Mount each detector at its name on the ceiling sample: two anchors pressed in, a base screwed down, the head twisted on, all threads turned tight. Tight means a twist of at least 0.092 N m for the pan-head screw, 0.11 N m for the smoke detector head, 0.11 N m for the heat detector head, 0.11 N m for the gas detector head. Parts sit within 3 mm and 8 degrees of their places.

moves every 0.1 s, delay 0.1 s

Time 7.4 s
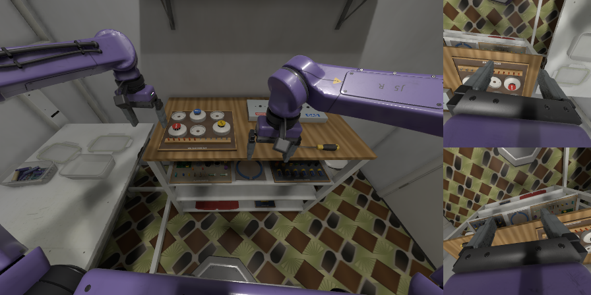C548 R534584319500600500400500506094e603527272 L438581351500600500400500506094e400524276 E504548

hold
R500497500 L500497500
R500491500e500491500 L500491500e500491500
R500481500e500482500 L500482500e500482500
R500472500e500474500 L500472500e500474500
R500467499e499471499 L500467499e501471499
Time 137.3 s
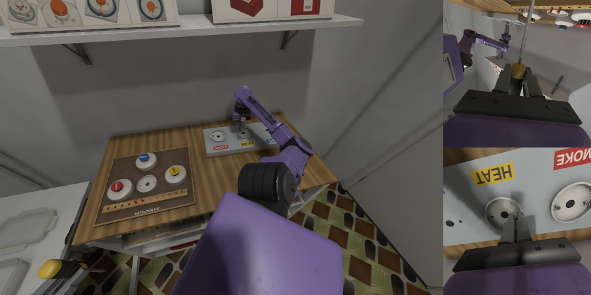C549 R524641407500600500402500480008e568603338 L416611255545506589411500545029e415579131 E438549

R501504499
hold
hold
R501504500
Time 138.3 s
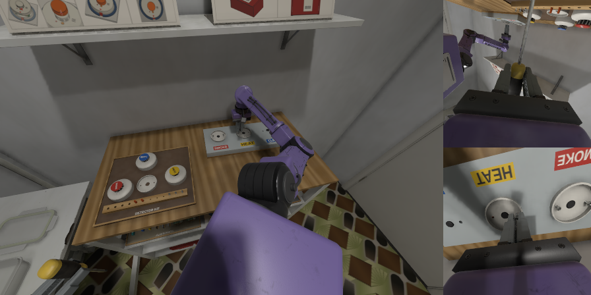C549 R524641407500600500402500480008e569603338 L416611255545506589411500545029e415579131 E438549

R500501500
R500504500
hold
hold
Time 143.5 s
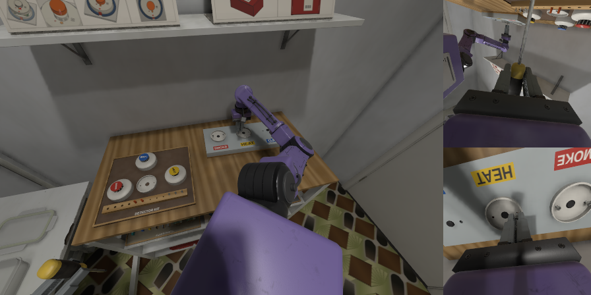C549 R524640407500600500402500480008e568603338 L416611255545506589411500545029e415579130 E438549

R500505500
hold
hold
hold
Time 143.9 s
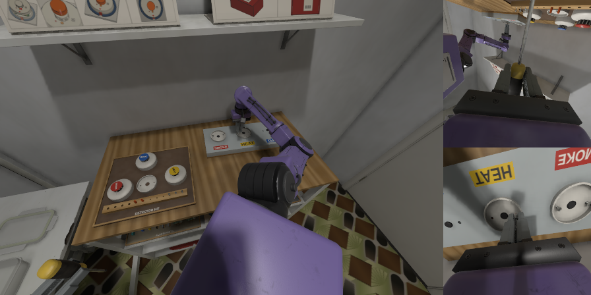C549 R524642407500600500402500480008e568603338 L416611255545506589411500545029e415579130 E438549

hold
R500504500
R500508500
R500510500
R500508500
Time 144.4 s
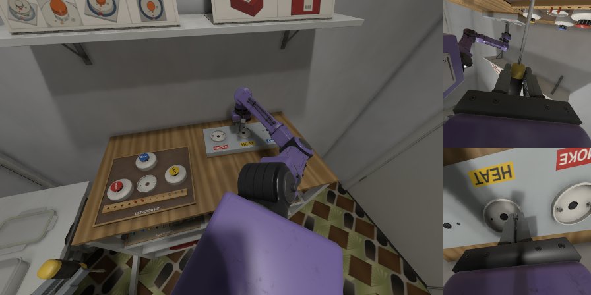C549 R524643407500600500402500480008e568603338 L416611255545506589411500545029e415579131 E438549

R500505500
hold
hold
hold
R500501500500500500512
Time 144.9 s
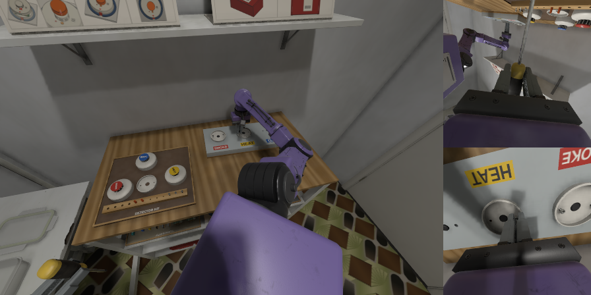C549 R524645407500600500402500480008e568604337 L416611255545506589411500545029e415579131 E438549

hold
hold
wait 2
R500498500
R500495500
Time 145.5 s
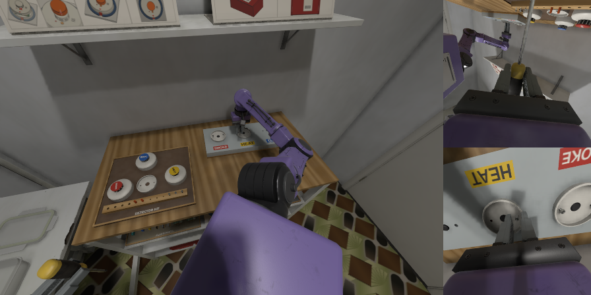C549 R524645407500600500402500480020e568604337 L416611255545506589411500545029e415579131 E438549

R500490500e499498502
R498486498e500496502
R490483489e502495501
R480483478e506493499
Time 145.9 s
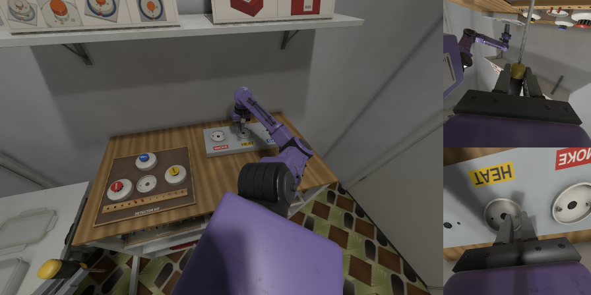C549 R524642407500600500402500480020e568604338 L416611255545506589411500545029e415579130 E438549

R469487464e508493497
R460493455e507495496
R455497449499499500500e505495498
R454499447e503494501
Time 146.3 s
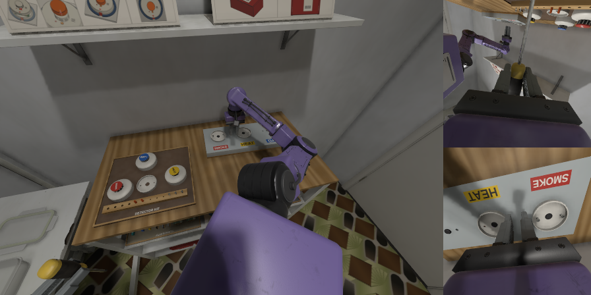C549 R513638396500600501402501480020e570602337 L416611255545506589411500545029e415579131 E438549

R453500447e501491505
R453500447499499501500e497489509
R453500447e493486513
R453501446e488483518
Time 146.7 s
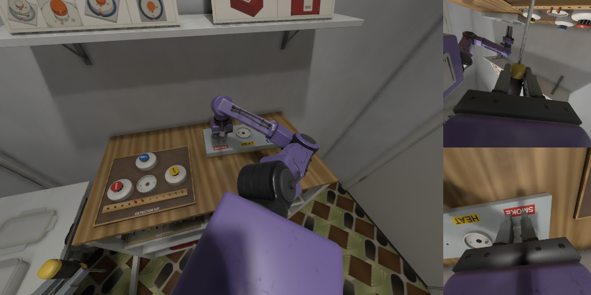C549 R498638378500600501402500479020e571599338 L416611255545506589411500545029e415579131 E438549

R453500446e484479522
R453500447499499500500e478474527
R453500447
R453500447
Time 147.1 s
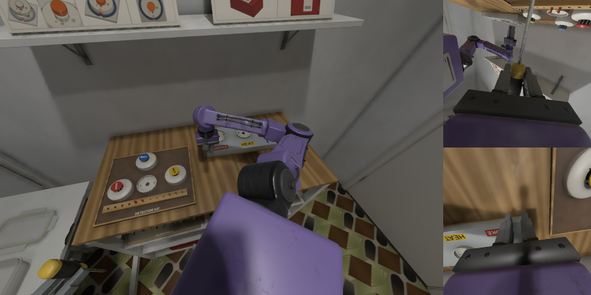C549 R483638360501600500402501478020e566592345 L416611255545506589411500545029e415579131 E438549

R453500447500499501500
R453499448
R453500448
R453500448
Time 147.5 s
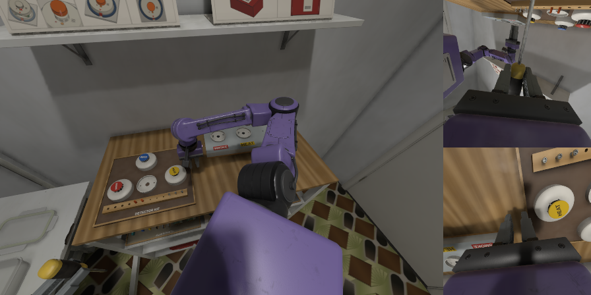C549 R467638343501600501403501477020e551574356 L416611255545506589411500545029e415579131 E438549

R453501447499499501500e421443503
R453502448e422458495
R457506451e428473491
R463511459e438484489
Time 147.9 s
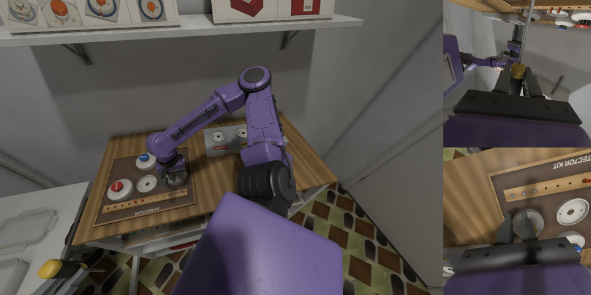C549 R452638326501600501403501477020e525552358 L416611255545506589411500545029e415579131 E438549

R475515471
R486517485
R495512494
R499507499
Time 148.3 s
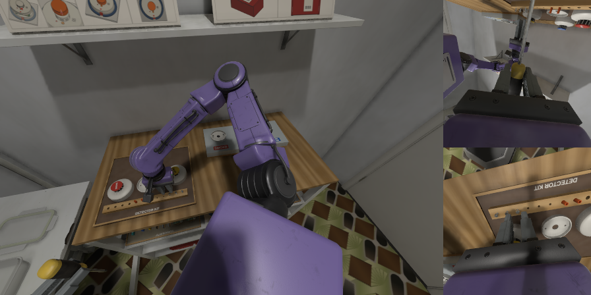C549 R445643316501600500403501477020e508548355 L416611255545506589411500545029e415579131 E438549

hold
hold
hold
R500507500
